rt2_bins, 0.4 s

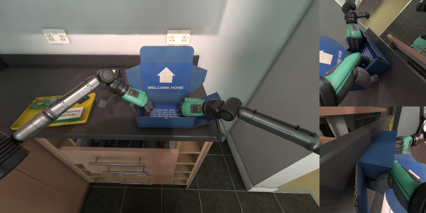R 545 -109 24, 77 0 -63, -5 100 -6, 0, tips 16 36 125, 25 50 126, 4 50 123, -13 48 120, -27 49 109. L 504 102 29, 14 -3 -99, 7 100 -2, 19, tips 15 -33 123, 20 -68 124, 4 -66 125, -12 -64 121, -28 -67 109. Base. Head 2 40. Camera 110 2 455, 72 3 -69, 4 -100 0

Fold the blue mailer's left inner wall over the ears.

0 128 128 128 128 128 128 255 129 129 128 128 127 128 128 128 128 128 128 128 128 128 128 128 128 131 128 128 128 243 128 128 128 128 128 128 128 128 128 128 128 128 128 128 128 128 128 128 128 128
